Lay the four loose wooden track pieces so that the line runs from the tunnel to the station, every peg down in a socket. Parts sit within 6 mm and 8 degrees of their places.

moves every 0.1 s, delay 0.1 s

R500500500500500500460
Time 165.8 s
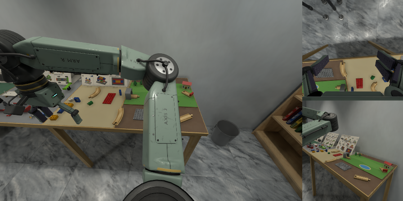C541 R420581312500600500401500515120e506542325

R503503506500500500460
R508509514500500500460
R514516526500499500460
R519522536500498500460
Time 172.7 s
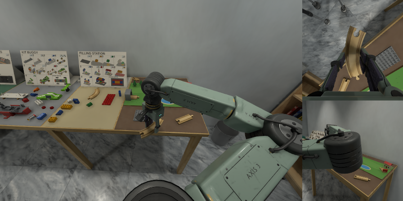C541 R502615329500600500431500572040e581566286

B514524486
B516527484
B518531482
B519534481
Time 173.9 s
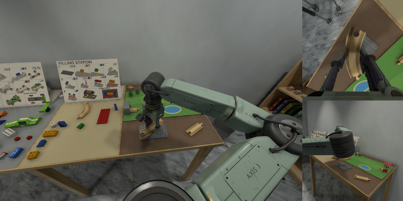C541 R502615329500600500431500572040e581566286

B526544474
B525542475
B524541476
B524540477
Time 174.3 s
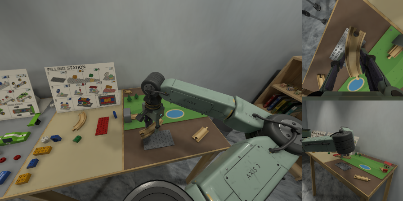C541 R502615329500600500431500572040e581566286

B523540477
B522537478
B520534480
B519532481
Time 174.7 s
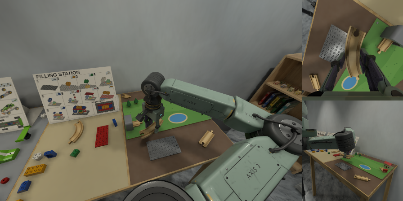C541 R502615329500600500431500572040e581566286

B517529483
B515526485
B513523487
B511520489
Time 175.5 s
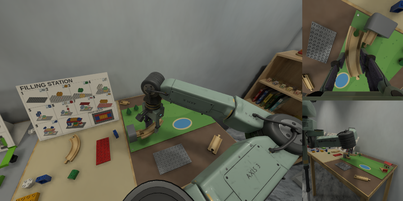C541 R502615329500600500431500572040e581566286

hold
hold
hold
hold
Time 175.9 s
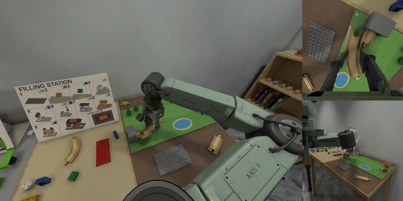C541 R502615329500600500431500572040e581566286

R500504502
R501507503
R501506502
R500503501
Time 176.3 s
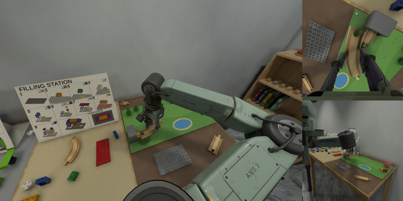C541 R502616329500600500431500572040e581567287

R500501500
hold
hold
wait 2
R501502511
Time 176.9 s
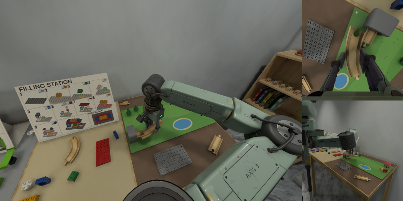C541 R503617330500600500431500572040e581567287

R503505522500501500500
R504508528
R504511529
R502515522
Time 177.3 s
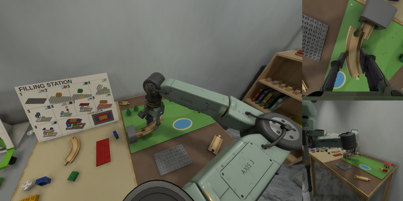C541 R504619337500600499431500573040e580568290

R501518512
R501519505
R500518501
R500515499
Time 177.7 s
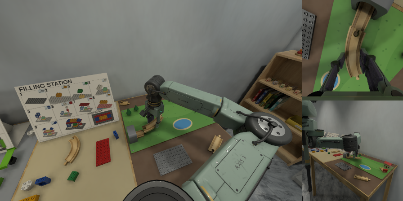C541 R504627344500600500431500573040e578572293

R500512499
R500509500
R500507500
R500505500
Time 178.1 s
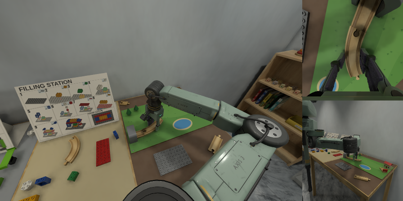C541 R504632344500600500431500573040e579575293

hold
R500501500
hold
hold
R500501500500500500510
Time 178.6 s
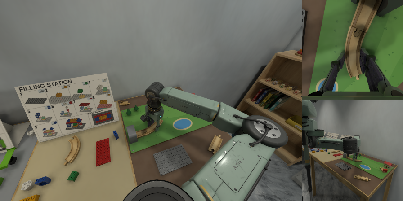C541 R504634344500600500431500573040e579576293

R500501500500500500509
hold
hold
R500494500
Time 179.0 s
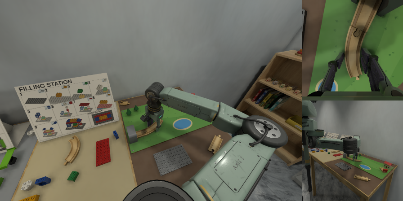C541 R504634344500600500431500573049e579576293

R500483500
R505470499500500500503
R513460496
R526463491
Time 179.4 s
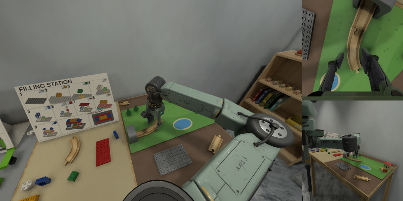C541 R506625343500600500431500573052e579572292

R541477486500499500500
R551490483499498500500
R555497483499498500500e519495448
R555500482499498499500e516492446
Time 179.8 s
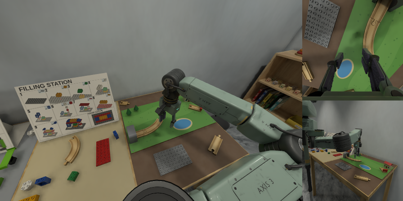C541 R524616337499600500430499571052e586569277

R555500481500498499500e512500449
R555500482500498500500
R554501482499498500500e505499454
R554501482499498499500e501489455
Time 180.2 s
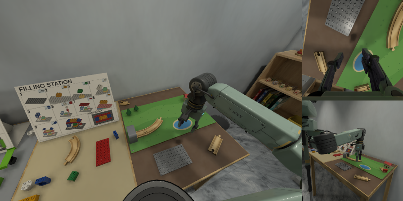C541 R548616329499600500428499569052e592569254

R556500482500498499500e499494459
R555501482
R553505483500499499500
R546514485500499499500
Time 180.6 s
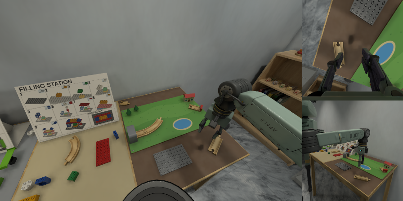C541 R572616321499600500426499567052e592568236

R529526490
R515529496
R506525499
R501516500500499499500
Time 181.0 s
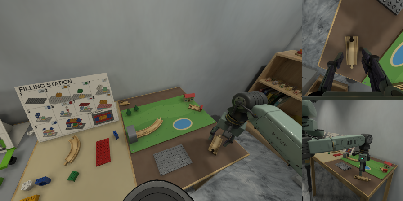C541 R583626318500600500426500567052e592574228

R499508500
R500503500
R500501500
hold
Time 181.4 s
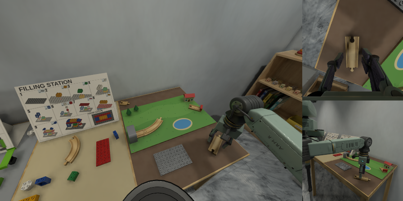C541 R583630318500600500425500566052e592577228

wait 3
R501504500
R502509501
R502512501
R501511501
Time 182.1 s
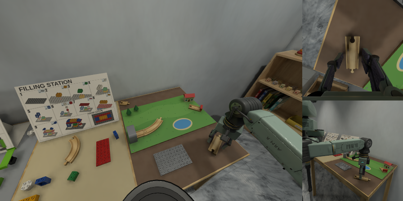C541 R584632318500600500425500566052e592577228

R500509500
R500506500
R500503500
hold
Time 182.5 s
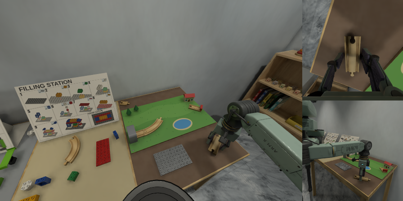C541 R584636318500600500425500566052e592579228

hold
R500500500500500500476
hold
hold
hold
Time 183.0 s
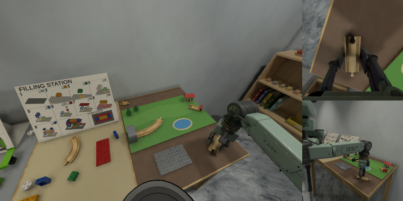C541 R584636318500600500425500566044e592579228

hold
hold
hold
hold
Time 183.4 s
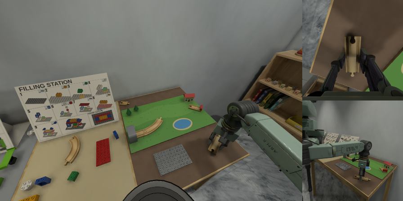C541 R584636318500600500425500566039e592579228

hold
hold
R500488500
R499474500
R495460504
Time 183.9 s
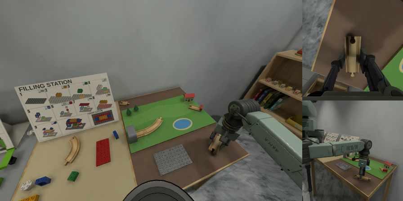C541 R584632318500600500425500566039e592579228

R488454510500498500500
R475464520499496500500
R462480531499495500500
R456493537500494500500
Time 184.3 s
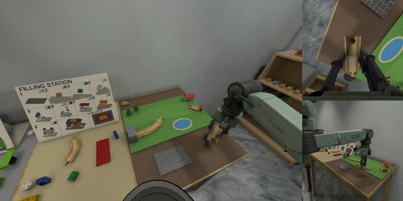C541 R576616324500600500423501563039e592569235

R453498539500493500500
R452500538500492501500
R452500538501492501500
R453500538501492500500
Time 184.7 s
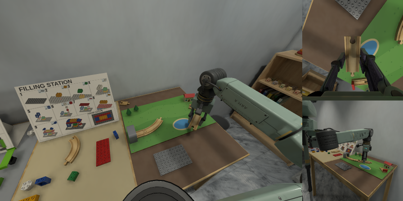C541 R556615341500600499416501555039e591566256

R453500538501492500500
R453501538501493500500
R455501538501494500500
R458500535501495501500
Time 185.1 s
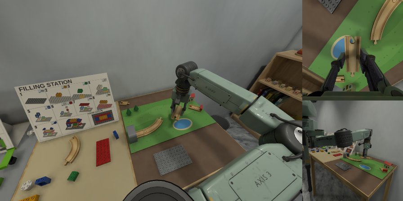C541 R536615357501600499411501545039e584564279

R462500530500496501500
R473502522
R483504514501499500500
R492504507
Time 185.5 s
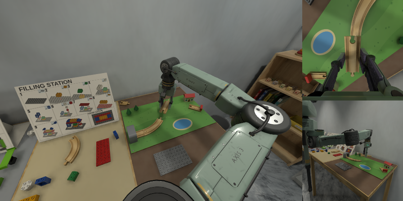C541 R522616369500600499409501541039e574564296

R497503502
hold
R501501500
hold
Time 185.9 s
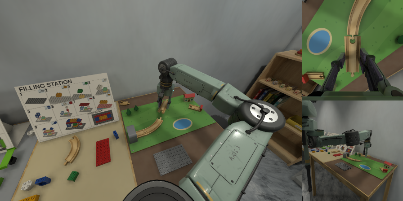C541 R520617370500600500409500541039e573564298

hold
hold
R500506500
R500512500
R500518500
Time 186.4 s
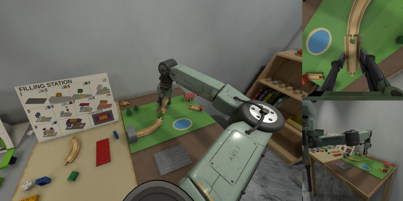C541 R520619370500600500409500541039e573565298

R500521500
R500522500
R500520501
R500516500
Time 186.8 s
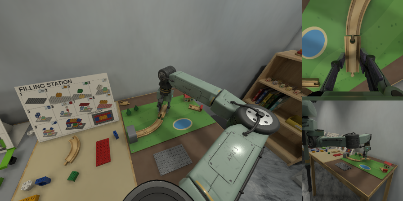C541 R520628370500600500409500541039e574569298

R500512500
R500509500
R500507500
R500504500
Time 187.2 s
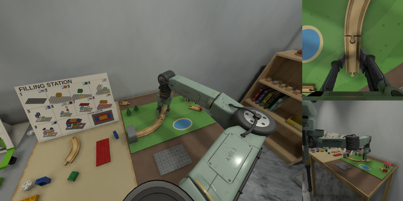C541 R520633370500600500409500541039e574572298

R500502500
hold
hold
hold
R500501500500499500510
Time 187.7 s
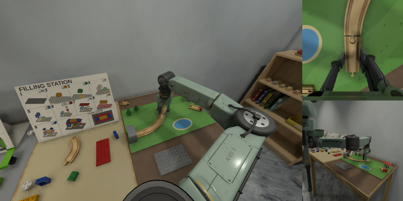C541 R520634370500600500409500541039e574573298

R500501500500499500509
hold
hold
hold
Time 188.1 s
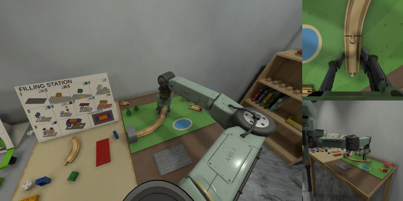C541 R520634370500600500408500540048e574573298

hold
R500493500
R500481500
R495467497500503500504
R486457493500507500500
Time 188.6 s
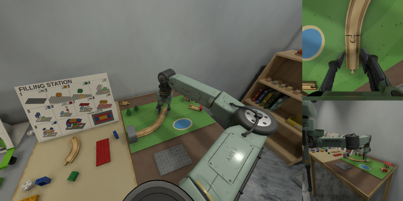C541 R520628370500600500409500540048e574571298

R472463487500513500500
R457477480500519500500
R449492475499524500500
R445498474499528500500
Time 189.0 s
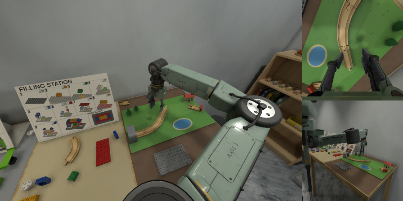C541 R506615363500600501420500560052e571562300

R445500473500531500500
R445501473500533501500
R444501473500535501500
R446500474499536501500e470491521
